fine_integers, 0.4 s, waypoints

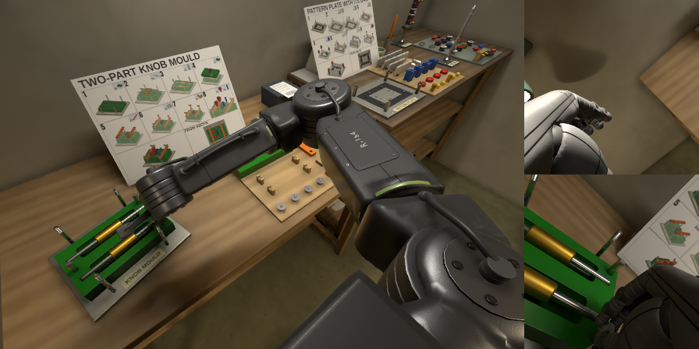R 515 -65 66, 4 2 -100, 100 5 4, 4, tips 12 30 104, 20 46 105, 5 48 105, -9 36 47, -18 35 42. L 476 343 345, 0 0 -100, -100 0 0, 81, tips 13 10 103, 18 -89 104, 3 -90 105, -11 -90 102, -24 -88 86. Base. Head -38 46. Camera 117 -49 539, 55 -43 -72, -62 -78 0
51468,-6502,6560,21566,22636,638,403,1210,3023,10421,1952,4571,10542,506,4800,10480,-891,3632,4708,-1832,3493,4249,47642,34313,34491,22209,-22189,-10,8060,1261,1034,10330,1774,-8904,10425,337,-8953,10525,-1056,-9012,10210,-2368,-8787,8574,0,0,0,-6686,7968

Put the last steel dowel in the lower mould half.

51519,-6491,6552,24400,19328,608,0,1371,3990,10013,1912,4152,10303,488,4229,10199,-817,3568,4690,-1798,3495,4241,47658,34335,34480,22210,-22189,-2,8060,1261,1034,10330,1774,-8904,10425,337,-8954,10525,-1056,-9012,10210,-2368,-8787,8574,1,3,2,-6523,7972
